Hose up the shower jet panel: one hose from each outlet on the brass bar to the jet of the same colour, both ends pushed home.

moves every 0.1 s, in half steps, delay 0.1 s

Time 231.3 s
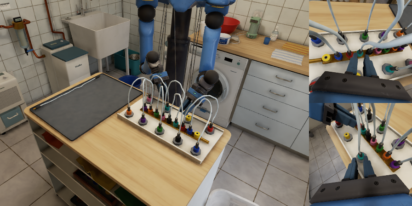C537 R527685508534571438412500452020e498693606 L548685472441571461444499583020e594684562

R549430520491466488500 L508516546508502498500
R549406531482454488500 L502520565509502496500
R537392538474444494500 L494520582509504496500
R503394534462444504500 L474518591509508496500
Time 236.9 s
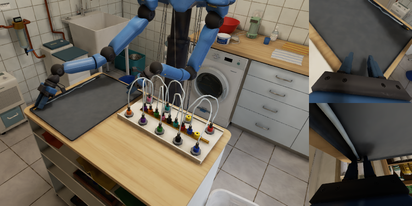C537 R349705497458571444580501440020e437658579 L471698536429571496494500600043e572687582

hold
hold
hold
hold
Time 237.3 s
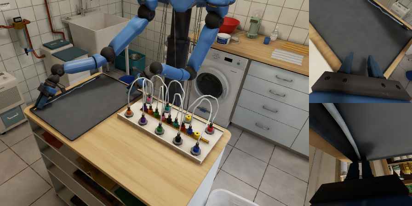C537 R349705497457571443580500440013e437658579 L471698536429571496494500600043e572687582

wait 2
R502482501499500498500
R504462501497502497500
R513434501490508492500
R526408497481514484500
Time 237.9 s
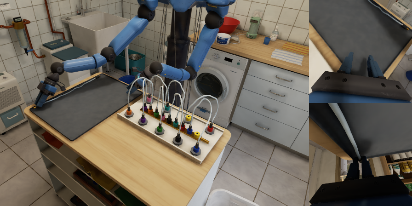C537 R349701497458571443580499440013e438658579 L471698536429571496494500600043e572687582

R540396494475520475500
R551396491469524469500
R561402488464526464500
R567406489460528459500
